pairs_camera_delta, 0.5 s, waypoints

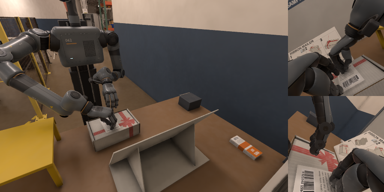R -170 147 689, 26 84 49, 97 -24 -10, 0, tips 16 46 121, 24 52 125, 6 51 124, -13 51 121. L -205 58 764, 3 99 10, -51 -7 86, 26, tips 17 -38 125, 27 -81 125, 6 -81 125, -16 -81 121. Base. Camera 563, 2 -87 -50

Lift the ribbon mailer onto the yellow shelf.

R: position x=-21 y=-9 z=+33 rotation rx=+0.4 ry=+0.3 rz=+1.1 thumb thumb_x=+3 thumb_y=+16 thumb_z=-7 index index_x=-1 index_y=-14 index_z=-6 middle middle_x=+0 middle_y=-7 middle_z=-2 ring ring_x=+0 ring_y=+0 ring_z=+0 | L: position x=+46 y=-19 z=+15 rotation rx=-1.9 ry=-24.5 rz=+13.5 grip=+1 thumb thumb_x=+0 thumb_y=+0 thumb_z=+0 index index_x=+0 index_y=+0 index_z=+0 middle middle_x=+0 middle_y=-1 middle_z=+1 ring ring_x=+0 ring_y=+1 ring_z=+0 | base forward=+0 left=+0 turn_left=+0.0
